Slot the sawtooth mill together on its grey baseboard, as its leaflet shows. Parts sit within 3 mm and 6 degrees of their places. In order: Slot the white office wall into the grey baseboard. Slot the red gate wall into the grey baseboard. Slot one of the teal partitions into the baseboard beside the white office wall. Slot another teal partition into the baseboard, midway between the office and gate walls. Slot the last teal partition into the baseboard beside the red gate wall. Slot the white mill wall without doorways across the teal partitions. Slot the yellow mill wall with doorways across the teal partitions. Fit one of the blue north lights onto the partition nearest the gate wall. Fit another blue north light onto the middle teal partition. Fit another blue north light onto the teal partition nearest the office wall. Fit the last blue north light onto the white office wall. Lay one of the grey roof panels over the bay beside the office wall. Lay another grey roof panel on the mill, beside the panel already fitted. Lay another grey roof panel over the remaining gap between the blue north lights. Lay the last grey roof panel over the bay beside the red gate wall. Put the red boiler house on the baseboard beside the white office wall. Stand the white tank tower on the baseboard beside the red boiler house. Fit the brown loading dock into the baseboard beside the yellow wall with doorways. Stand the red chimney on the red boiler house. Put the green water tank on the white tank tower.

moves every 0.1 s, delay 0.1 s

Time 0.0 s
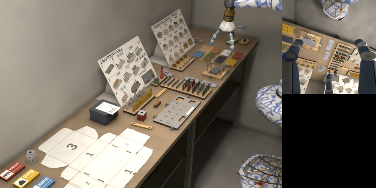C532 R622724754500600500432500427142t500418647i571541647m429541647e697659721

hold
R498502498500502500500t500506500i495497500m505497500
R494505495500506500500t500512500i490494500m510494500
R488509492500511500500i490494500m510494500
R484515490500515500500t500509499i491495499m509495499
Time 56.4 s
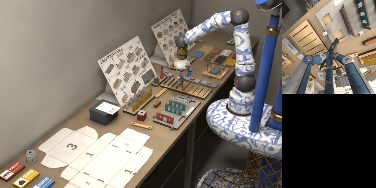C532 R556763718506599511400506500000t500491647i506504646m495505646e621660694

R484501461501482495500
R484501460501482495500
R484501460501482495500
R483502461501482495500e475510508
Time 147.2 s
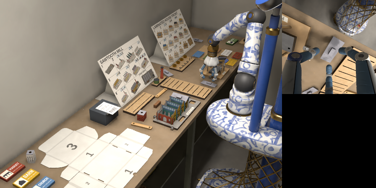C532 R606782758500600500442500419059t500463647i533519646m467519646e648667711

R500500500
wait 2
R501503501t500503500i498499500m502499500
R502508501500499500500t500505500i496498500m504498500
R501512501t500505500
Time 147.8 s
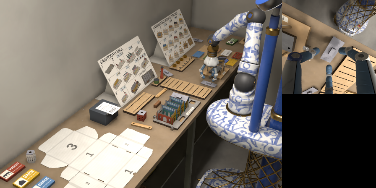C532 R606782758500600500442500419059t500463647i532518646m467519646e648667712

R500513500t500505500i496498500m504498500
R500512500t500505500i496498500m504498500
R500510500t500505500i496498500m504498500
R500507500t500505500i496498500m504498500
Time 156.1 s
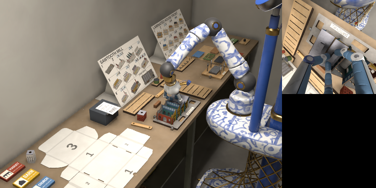C532 R545772681523591536456542421021t500495644i524512646m479510645e590674697

Rt500480502i509506501m492507501
Rt500481502i506505501m494505501
Rt500488502i502503501m498502501
R500498500t500492501i501502501m499502501
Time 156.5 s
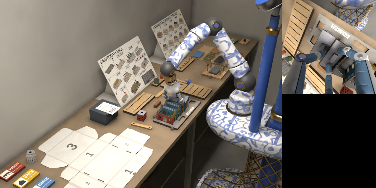C532 R545771681523591536456542421045t500476646i531517646m471516646e590673697

R500491500t500489500i506504500m494504500
R500484502t500491500i504503500m496503500
R500484507500501501500i502501500m497502500
R499489514499502502500i499499500
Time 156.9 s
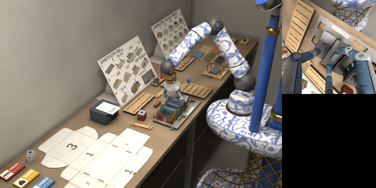C532 R545768681523591535456542421060t500464646i535520647m468519647e592672696

R499494528498503503500i497498500
R499497541498504504500e519495515
R499499550497505504500
R499500554497506505500
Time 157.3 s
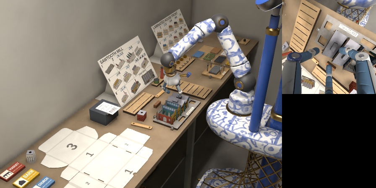C532 R545765692521592532451539422060t500463647i533519647m467519647e599669699

R499500555497506505500
R499500556497505505500
R498500555497505505500
R498500555497506505500e511508523
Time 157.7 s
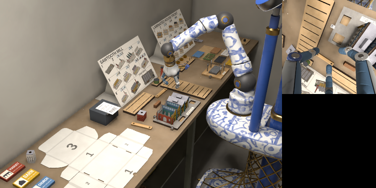C532 R544765716517595525442530424060t500463647i533519647m467519647e606669707

R499500555497506505500
R499501557496506504500
R498501555496506504500
R498501554497506504500
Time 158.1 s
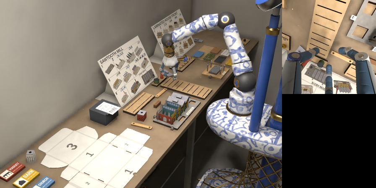C532 R543765740513598518434522428060t500463647i533519647m467519647e610673717

R498500555497506505500
R498500555497505505500
R498502555496505504500e499527527
R498504555496506504500e495532527
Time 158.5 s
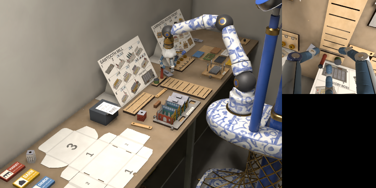C532 R542765763508599511427513433060t500463647i533519647m467519647e611682728

R498510554496506504500
R498516551497506504500
R498525541497506504500
R498530528497505503500
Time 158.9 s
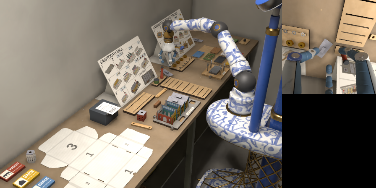C532 R542770786503600504420505440060t500463647i533519647m467519647e607697739

R498527515498503502500
R498519506500502501500
R499509501
hold
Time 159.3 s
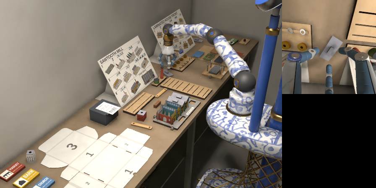C532 R542781794501600500417500444060t500463647i533519647m467519647e604707743

hold
hold
hold
Rt500511501
hold
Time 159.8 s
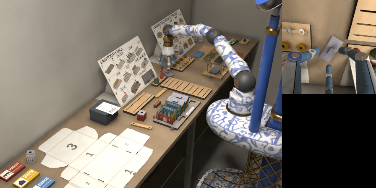C532 R541781794501600500417501444060t500463647i533519647m467519647e604707743

Rt500512500
Rt500509499
hold
hold
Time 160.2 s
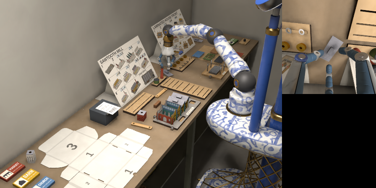C532 R541781794501600500417501444050t500477647i533519647m467519647e604707743

hold
R500500500
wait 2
R502504501499501500500t500505500i495497500m504497500
R504509503499502500500
R503513503m504497500
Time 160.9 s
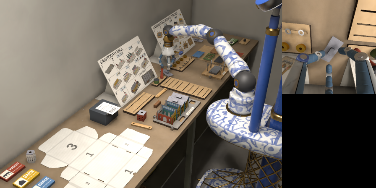C532 R542783794501600500416500445045t500481647i531518647m468518647e604707743

R501515501t500505500i495497500m505498500
R501514500t500505500i495497500m505498500
R501511500t500505500m505498500
R501508500t500505500i495497500m504497500
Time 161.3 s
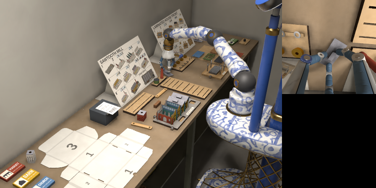C532 R543789795501600499416500446031t500488647i524514647m475515647e604710745

R500505500t500505500i495497500m504497500
Rt500505500i495497500m504497500
Rt500505500i495497500m504498500
R500502501t500504500i499500500m505498500
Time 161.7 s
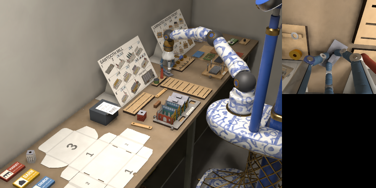C532 R542790795500600499416500446022t500493647i521512647m478512647e604710745

R500502501t500503498i494497498m505498498
Rt500505496i489494495m510495496
Rt500508494i484492492m514492493
Ri485493493
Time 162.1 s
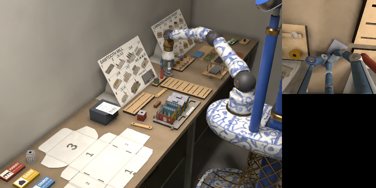C532 R542790795500600499416500446018t500497645i521511646m479511646e604711745

Rt500506496m513494494
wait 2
R500492500501500500500
R500482499502499499500
R500469495502498498500e502485494
